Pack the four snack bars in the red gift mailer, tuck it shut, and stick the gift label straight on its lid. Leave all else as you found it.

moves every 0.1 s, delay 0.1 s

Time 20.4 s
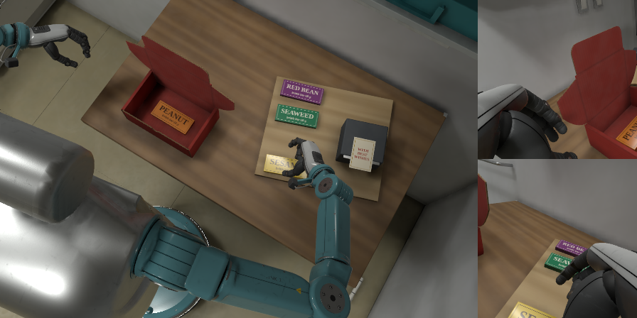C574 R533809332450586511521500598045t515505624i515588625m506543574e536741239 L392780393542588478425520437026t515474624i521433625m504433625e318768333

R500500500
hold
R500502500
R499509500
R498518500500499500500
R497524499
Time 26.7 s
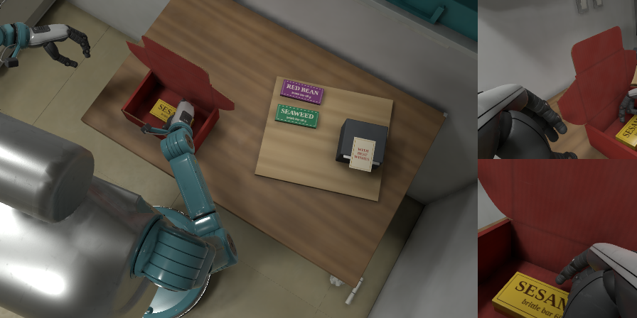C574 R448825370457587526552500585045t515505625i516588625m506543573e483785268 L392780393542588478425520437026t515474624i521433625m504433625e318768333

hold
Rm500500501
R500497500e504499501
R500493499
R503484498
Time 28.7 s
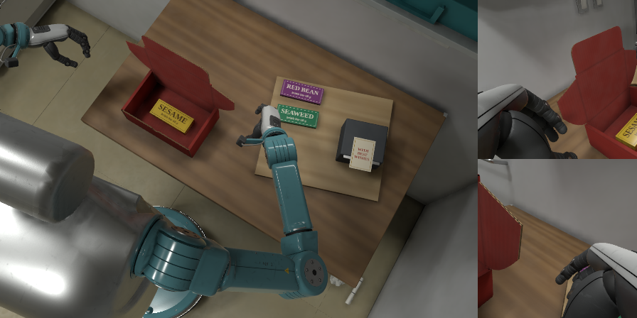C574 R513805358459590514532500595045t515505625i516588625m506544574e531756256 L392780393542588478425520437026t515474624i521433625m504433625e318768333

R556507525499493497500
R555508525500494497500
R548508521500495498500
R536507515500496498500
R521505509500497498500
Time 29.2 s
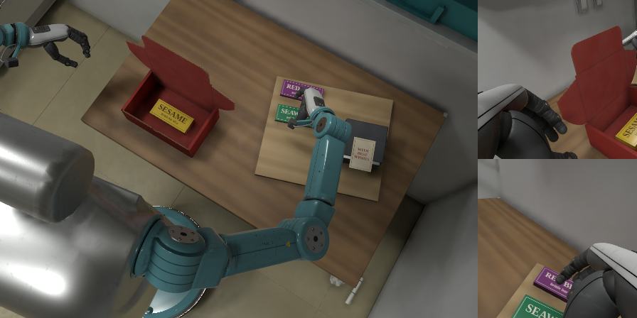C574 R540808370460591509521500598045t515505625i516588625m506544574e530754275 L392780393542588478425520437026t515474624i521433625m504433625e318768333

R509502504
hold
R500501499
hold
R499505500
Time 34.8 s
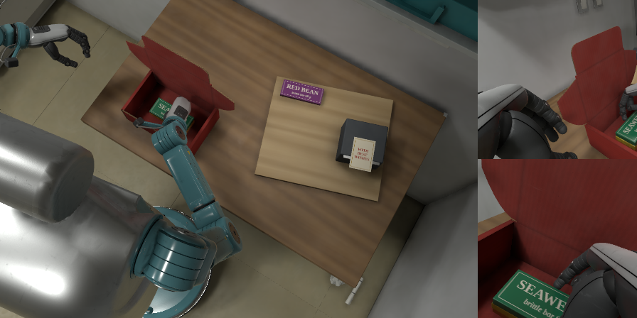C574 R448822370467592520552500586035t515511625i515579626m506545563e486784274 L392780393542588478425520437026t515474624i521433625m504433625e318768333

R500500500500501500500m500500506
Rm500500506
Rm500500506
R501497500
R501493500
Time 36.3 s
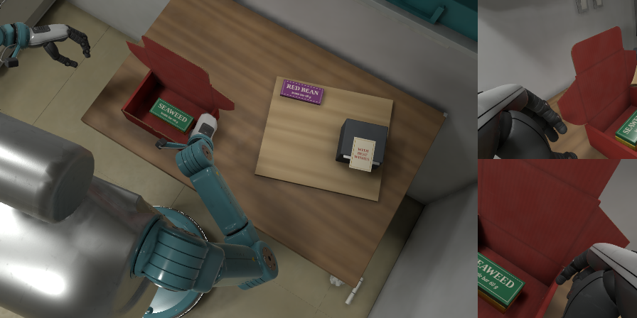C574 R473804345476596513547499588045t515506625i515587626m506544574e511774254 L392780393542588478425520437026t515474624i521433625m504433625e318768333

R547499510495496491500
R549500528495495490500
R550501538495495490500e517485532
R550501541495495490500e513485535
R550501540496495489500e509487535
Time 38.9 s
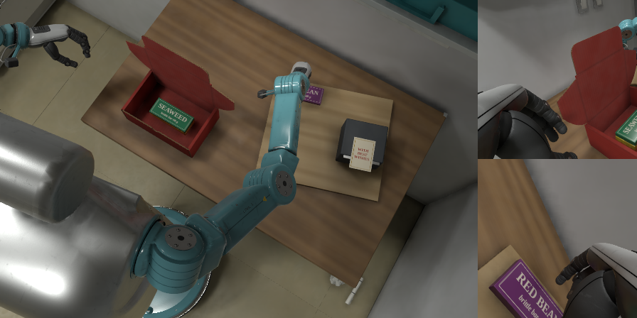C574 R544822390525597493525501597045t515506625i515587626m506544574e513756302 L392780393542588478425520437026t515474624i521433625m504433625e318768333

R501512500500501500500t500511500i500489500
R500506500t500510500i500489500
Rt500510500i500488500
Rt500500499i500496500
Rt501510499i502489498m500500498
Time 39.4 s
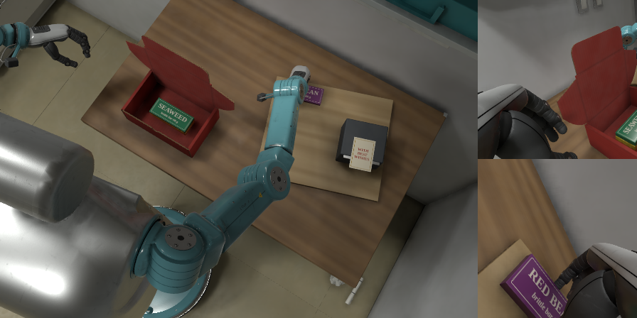C574 R544826390524597493526500597031t515514625i515577626m506544574e511756303 L392780393542588478425520437026t515474624i521433625m504433625e318768333

Rt501520496i502481495m500500497
R500494500t501524496i502478495m500500497
R499487498t501527494i502477494m500500497
R493478491500501500500t502526495m500500497
R484471482500502500500i503476494m500500497 L501499500
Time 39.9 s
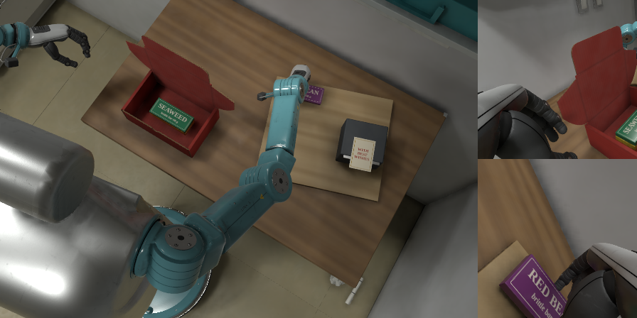C574 R544822390525597493526500597030t515515624i514575625m506544570e515757299 L392780393542588478425520437026t515474624i521433625m504433625e318768333

R476467471500503500500t501525495m500500497e522506462 L506494500500497500500
R470467463500504500500 L513487500500495501500
R465472457500505500500m500500497 L523478501499491502500
R462479455499505500500 L531471503499488502500
R461487453499505501500m500500497 L536466503499486502500e527501526
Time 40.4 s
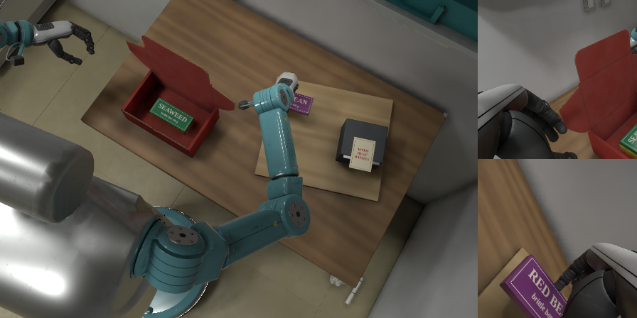C574 R529806372525597493532499595030t515515624i514575625m506544566e523761279 L399773394542589481431518430026t515474624i521433625m504433625e322768339

R459494452499505501500 L538464503499485502500
R454498456499505500500 L539464503499485502500
R449499463499505500500m500501499e489513490 L538466502500486502500
R443500474499505501500 L538474500500489501500
R438500484499505501500 L538483497500494502500
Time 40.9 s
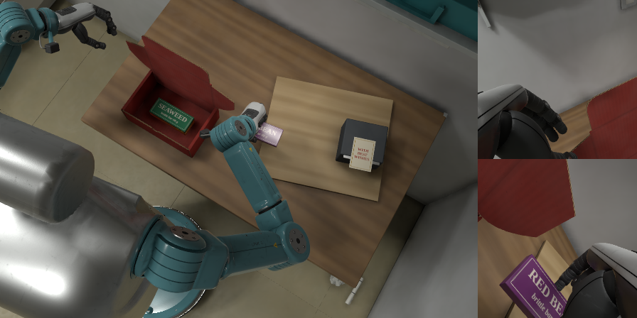C574 R505803349524597491540499591030t515515624i514575625m506544563e519768269 L419755396542590491451514414026t515474624i521433625m504433625e342765356

R436500495499505500500 L537492493500498502500
R437501504499505500500 L537498491501501502500
R441502518499504500500 L537501490501502503500
R446503532499503500500e453505544 L538501489500503503500
R449503539500503500500e453498545 L537501490500503502500
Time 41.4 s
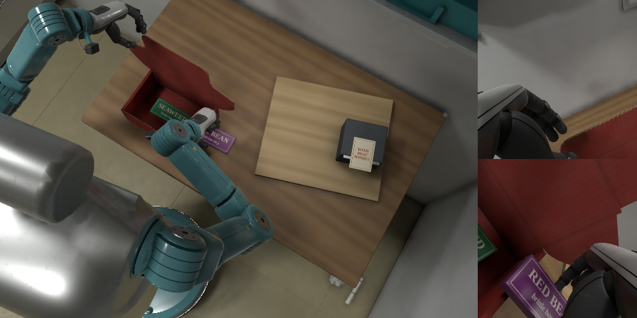C574 R472804351523597488548500588030t515515624i514575625m506545563e495777287 L439752391538592492452512413026t515474624i521433625m504433625e360762361

R452502539500503500500e453494540 L535502491501502502500
R460502531500502501500e462492530 L528501492501502502500e520492504
R472502522501501501500e476491522 L520501494e509490507
R485501512501501501500e490493513 L510500497e502493506
L503500499
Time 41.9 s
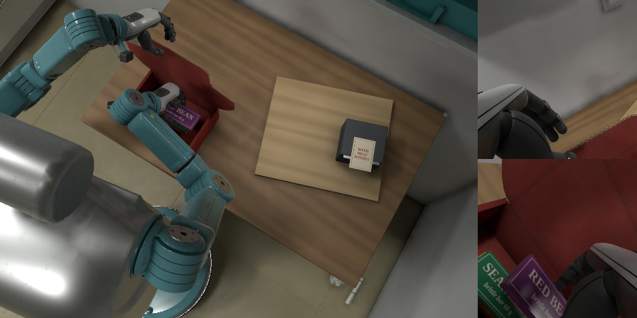C574 R452805368522597486552500585030t515515624i514575625m506545563e478773302 L454753387534593491448511415026t515474624i521433625m504433625e369758364

hold
hold
R495511504e500497504 L500505500
R489522507e499493510 L500510500
R489525507e499492510 L500515501499500501500
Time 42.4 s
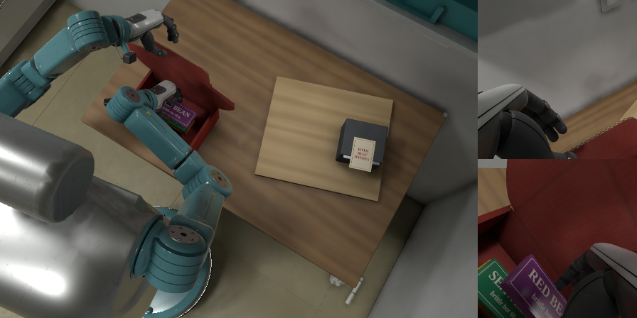C574 R450808369522597486552500585030t515515624i514575625m506545563e478771304 L454754387535593491448511415026t515474624i521433625m504433625e368759363

R493524505t500519497i503482497e499494507 L500516501t500497500i500503500m500503500
R497519502t500507499i501494499e500497504 L500516500t500495500i500505500m500505500
R499514500t500499500i500501500e502499502 L500513500t500495500i500505500
R500507500t500498500i499501500 L500507500t500496500i500505500m500505500
Rt500498500i499501500 Lt500496500i500505500m500505500
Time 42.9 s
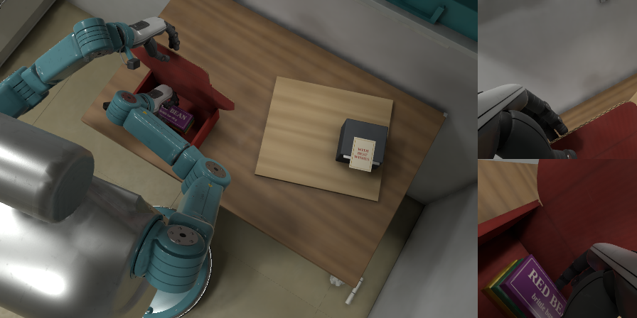C574 R447818371522597486552500585033t515513624i514577625m506545563e478770306 L454761388534594490448510415017t515469624i521437625m504437625e366762361

R500500500t500498500i500502500 Lt500496500i500505500m500505500
Rt500495500i500506500m500500502 Lt500496500i500506500m500505500
Rt500492500i501510500m500499506 Lt500496500i500506500m500505500
Rt500495500 Lt500496500i500506500m500505500
Rm500500506 Lt500496500i500505500m500505500
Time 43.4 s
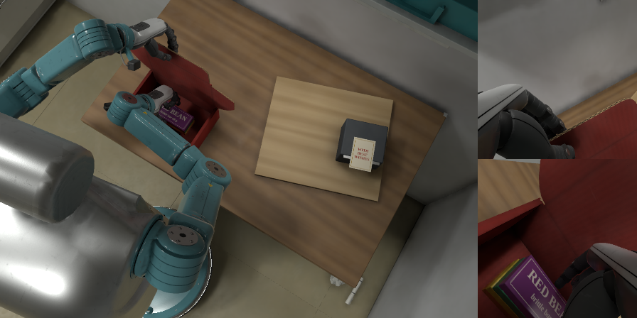C574 R447819371522597487552500585043t515507624i514585625m506544567e478770306 L454761387534594490448510415004t516464624i521445626m504445625e366762361

R500497500m500500506 Lt500495500m500504500
R501492499e504496504 Lt500493497i499506497m500502498
R505484497e511494504 Lt502478490i498516492m500506496
R512475493e517495501 Lt504465481i498524487m501511493
R518470488502499503500m500500501e527499494 Lt505463478i499526485m501512493
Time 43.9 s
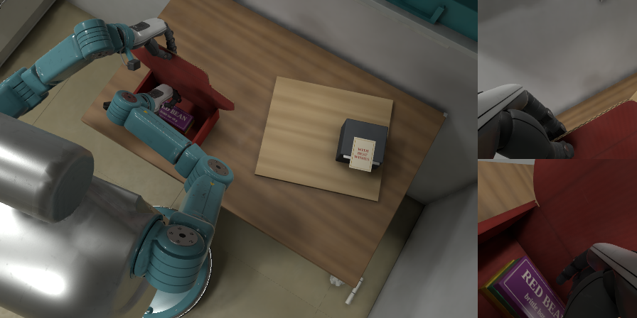C574 R449814370521597487552500585045t515506624i515588625m506544574e483768307 L454762387534594490448510415000t515461624i518448625m504448625e366762361

R523471483505499508500e537502483 Lt506464479i501526485
R526477479509498513500e545506470
R527483476513497518500e551507455 Lt505465480i498526485m499512493
R526489475515497522500e553504442
R524492475516497524500
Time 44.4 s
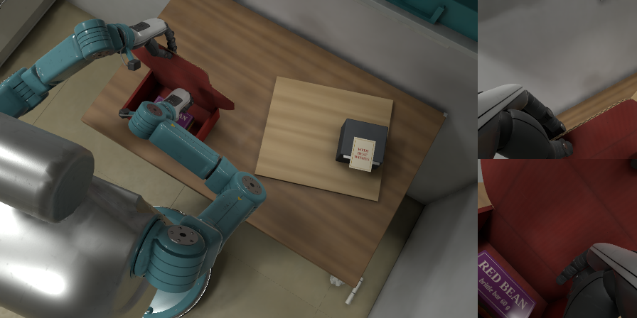C574 R460801360499600503549498587045t515506624i515588625m506544574e507770288 L454762388534594490448510415000t516460623i521448625m504448624e366762361

R521495476516496525500
R519497477516496525500 L500500500
R516498480514496522500
R513499485511497518500
R508500490507498511500
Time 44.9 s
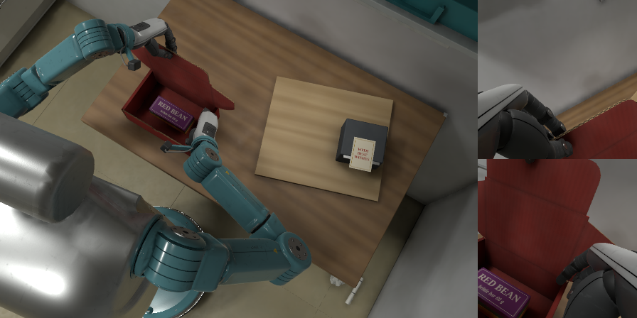C574 R469798349458586527545493589045t515506624i515588625m506544574e526762255 L455762387534594490448510415000t516460623i521449625m502448624e366762360

R503500496503500505500
hold
hold
R500501500
Lt504464480
hold
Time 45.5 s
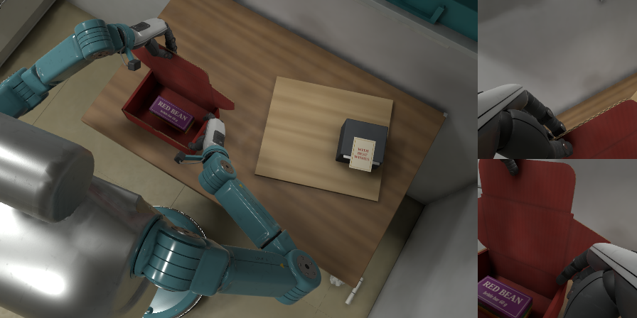C574 R470798348451582531545493589045t515506624i515588625m506544574e527761252 L455762388534594490448510415000t515460623i521449625m502448624e366762360

Rt500498500i501503500m500500504
Rt500493501i503509501m499502521
Rt500487500i505511501m498522542
Rt500485499i505511500m498555545
Rt501489498i504509498m499554530
Rm500540510
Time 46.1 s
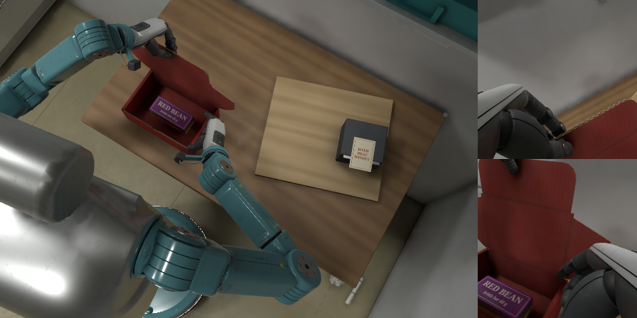C574 R470798348452582531545493589083t515491624i520601626m504576623e527761252 L455762388534594490448510415000t515460623i521449625m502448624e366762360

Rm500519500
Rt500499500
Rt500503501i500497501m500498499 Lt503466481i498526486
R500503502t500505501i500495501m500496499 Lt503467482i498525487
R500507504t500506501m500496500 Lt502468483i498524487m503511494
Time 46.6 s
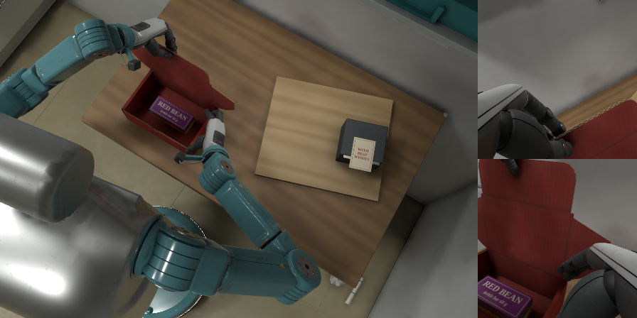C574 R470798348452582531545493589096t515489623i521604625m504603625e526761252 L455762388534594490448510415000t515460623i521449625m501448624e366762360

R501510506t499505500i500494500m500495500 Lt502469484i498523488
R501511507t499504501i500498501m500498501 Lt502470484
R500512508t500514502i500491501m500494500 Lt502470485
R500512508t500503501i500499500m500499500
R500511506t500512501i500493501m500496500e498503505 Lt502471485i498522488
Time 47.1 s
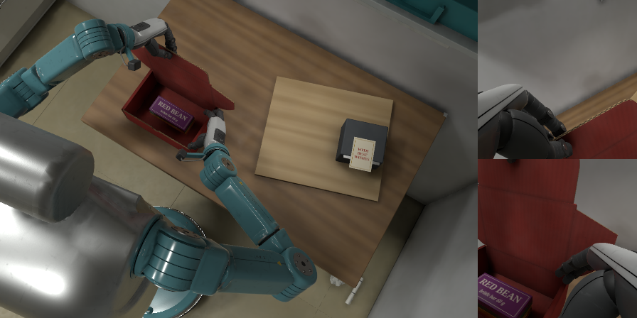C574 R470804352451582531545493589080t515501626i521594627m504597626e524764255 L455762388534594490448510415000t515460624i521449625m501449624e366762360

R499510503t500495499i500504499m500501500 L500500500501500500500
R499509501t500501500i500498500m500497500 L499500499505500497500i498522489
R498508501t500509500i500493500m500495500 L498501497509500494500i498521489m503510495
Rt500497500i500502500m500500499 L497502495513500492500
R500503500t500495499i500504499m500503500 L496502495515500491500
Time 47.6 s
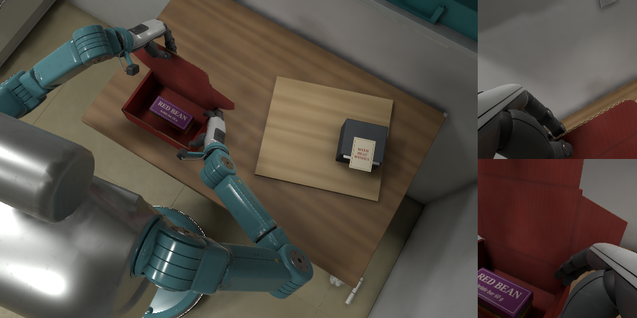C574 R470808353451582531545493589074t515503626i521590627m504593625e523765256 L454762387540592499449521416000t515460624i521449625m501449624e362765357

Rt499492498 L496503494516500490500
R499503500t499492498 L496504493517500490500
Rt498494498 L495505492517500490500t500471486i498523488
L495505492517500489500
Rt498497499 L495507492517500489500
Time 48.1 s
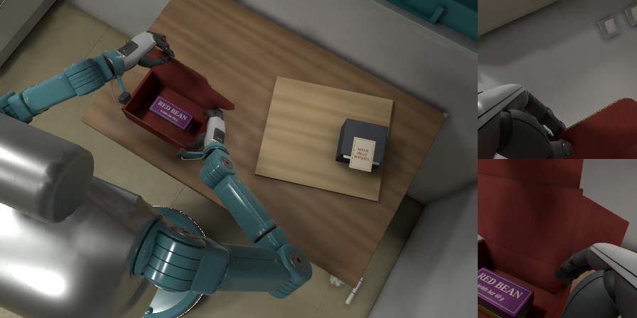C574 R470808353451582531545493589085t516496624i521596625m504596625e523765256 L452762384556579525456554428000t515460623i521448626m501449625e350774346

L495508492517500490500
Rt497499500 L494510492517500490500
Rm499500500 L494512492516500490500
Rt497500500 L494515491515500491500
L494519490513500493500t500473487m504511494
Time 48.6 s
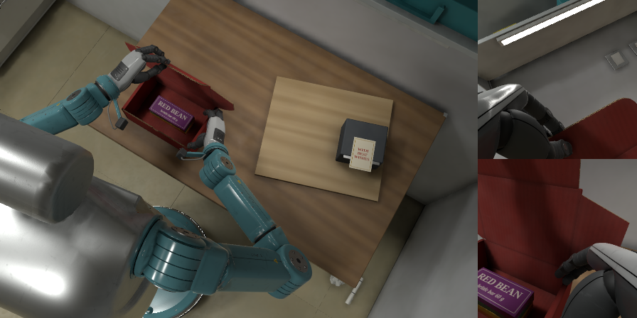C574 R470808353451582531545493589086t516495624i521596625m504596625e523765256 L450764380569556546469580449000t515459623i520447626m501449625e342782325

Rt497501500 L494524491509499495500
L496527493505499497500t499480491i500519491m502509495
L498526495501500500500t499493498i500506498m496504498e506504469
Rt498501500 L498521496498500502500t500500499i500498501m494500500e499500487
L498516498496500503500t501500499i501497500
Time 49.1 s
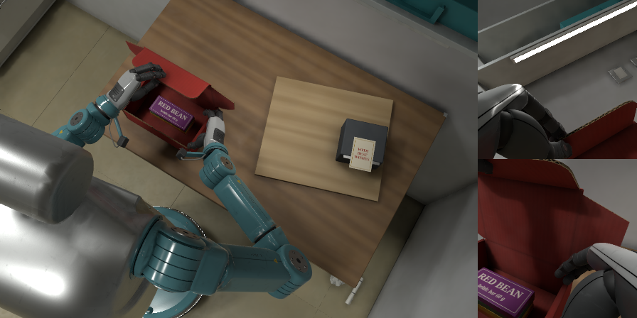C574 R470808353451582531545493589086t515496624i521596625m504597625e523765256 L447773375572545552474588459000t513462624i519448625m504447625e344786305

Rt498502500 L498513498495499503500t502500499i500497500m498500499
L498514499492499504500t501500499i500497499m499501498
L498516500489499507500t502503500i500492500m500498498
Rt497502501 L499518503485500509500t502509500i500488500m501493498
Rt497503501m500498501 L500520505482500511500t502512500i501489500m502493497
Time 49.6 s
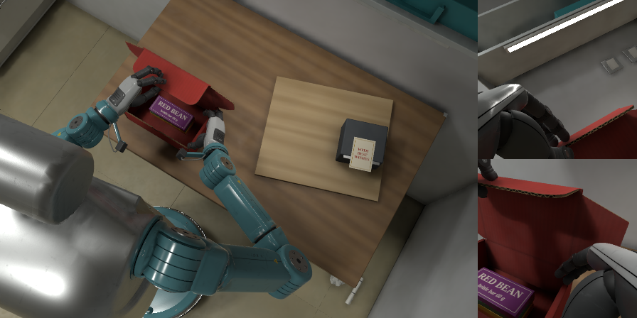C574 R470808353451582531545493589086t515496624i521596625m504597625e523765256 L446778373569556546469580449015t514468624i520441625m501435627e338784314

L502520507481499512500t502510500m502496497
L503518509482499512500t500505500m503500498
Rt498502500i500499500m500499500 L505516510483500511500t500498500m503502499
R501502500t499503501i500498501 L503512509485500509500m502502500
R502499499t499502500i500499500 L493503503487501506500m501502501
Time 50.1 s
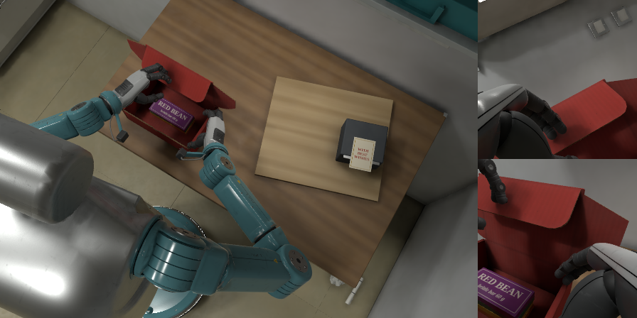C574 R470808353451582531545493589085t515496625i521596625m504597626e523765256 L447787376556579526456554428031t516477624i521432625m505430623e340780332

R503494498t499501500i500502500m500501500 L479494496490502503500
R505487497t500498500i500503500m500502500 L467484490492502500500m500501502
R510483495t501500500i500499500m500498500 L459479489492502499500e456477508
R522480490t501507500i500491500m500491500 L458475502489503498500e452465518
R533477485t500510500i500490500m500488500 L461472518486504497500e454453526
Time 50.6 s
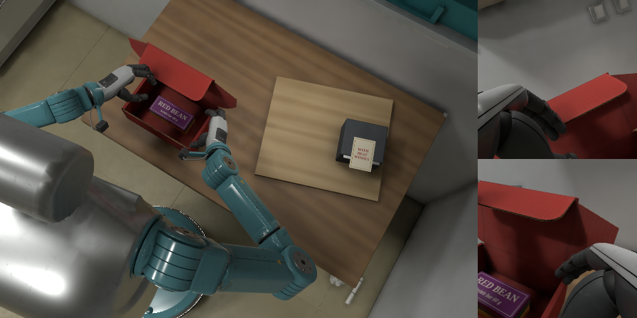C574 R473803351452582531545493589084t515497625i521596626m504596626e528759253 L432781372554584509452539422028t516475624i521432625m506432625e322769338

R537477485500500502500t500509500i500490500m500488500 L465471529484504496500m499500500e458445528
R535478488500501503500t500509500i500490500m500488500 L467474535483503496500e465444524
R528479495501502506500t500509500i500490500m500488500 L472486542482502497500m499500500e479455520
R522481501501503508500t500508500i500490500m500488500 L478498548481501497500e494471517
R519483506501504509500t500508500i500488500m500489500 L482505551481501497500e506487516
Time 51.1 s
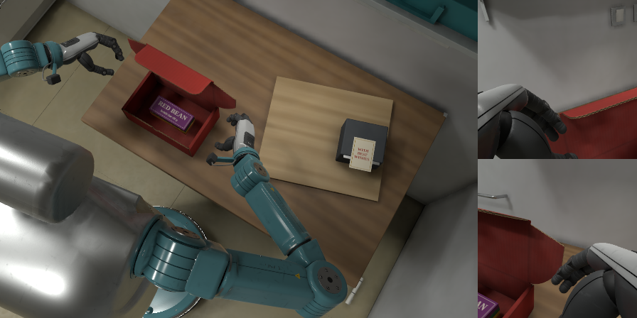C574 R490791346447578533547495588051t515512625i521579626m504577626e538740245 L415770389558579481449517416028t516475624i521432625m504432625e308745350

R517483507501504508500t500509500i500494500m500494500 L486508548483500497500t499499500
R514485509501503507500t500510499i500493499m500496499 L498513536488500498500t500497500i500503500m500501500
R510488512501502505500t500502499i500495499m500497499 L509519524493500499500t500499500i501500500m500501500
R505492516t501511497i500488497m500494498 L515521516m499500500
R502495518t500503500i500499500m500499500 L514518511i500499500m500499500
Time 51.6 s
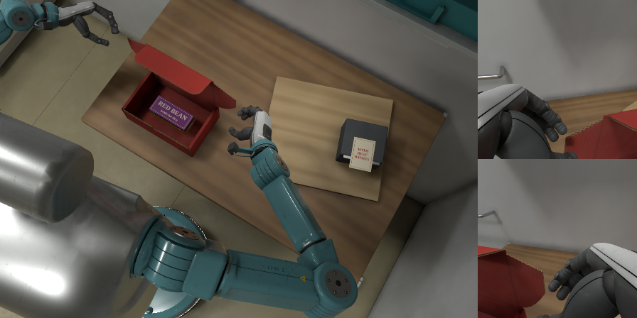C574 R498782351440571537552500585030t515522624i521567625m504567625e540737246 L413777408561570464449500414025t515473624i521433625m504433625e319749357

R500496519t500508499i500497500m500499500 L508510506
R499496519t501515496i500493498m500496499 L503503502
R500496516t500499500i500502500m500501500
R500498511t499495502i500505501m500503501
R500499506t499491503
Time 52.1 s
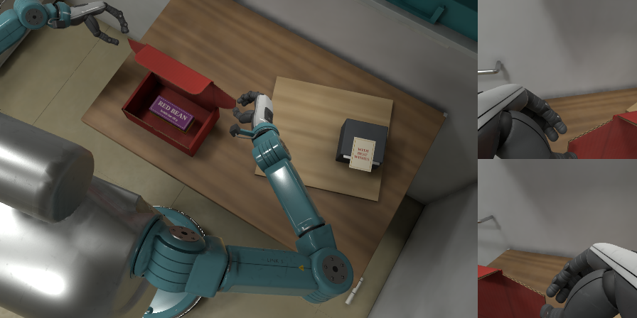C574 R498780360440571537552500585015t516533622i521562624m504564624e539741254 L417780411561571464449500414026t515474624i521433625m504432625e322750358

Rm500502501 Lm500501500
hold
hold
R505497501 L499497506500501500500
R508495503 L500495510500502500500
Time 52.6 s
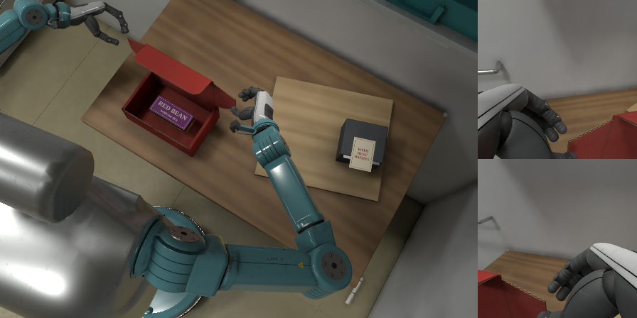C574 R498780361440571537552500585026t515526625i521567625m504568625e539741254 L416780412561571464449500414026t515474624i521433625m504433625e322750358

R502502505 L505501505
R493510507500500501500t500504500i500498500m500497500 L511510497t500498500i500503500m500503500
R487515508t500507500i500496500m500495500 L513516492t500496500i500505500m500505500
R486516508i500495500m500495500 L513516491i500505500
R487515507t500505500i500495500m500495500 L512515491t500496500i500505500m500505500
